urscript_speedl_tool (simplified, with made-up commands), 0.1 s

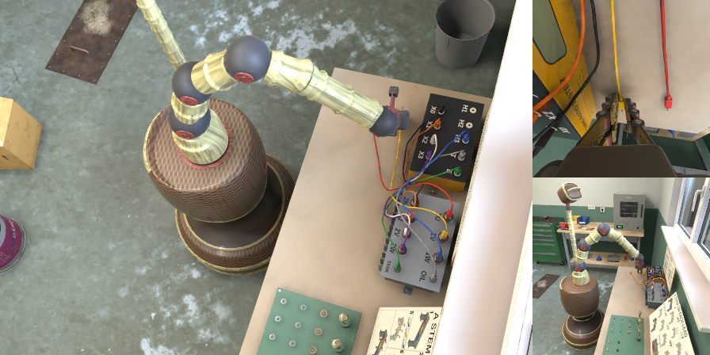R 121 1749 868, 22 86 45, -97 14 22, 12. Camera 1788, -15 92 37, 99 17 0

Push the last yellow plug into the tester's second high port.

speedl(in_tool([-0.073, -0.085, -0.142, -0.35, 0.47, -0.36]), a=5)
rq_move(255)
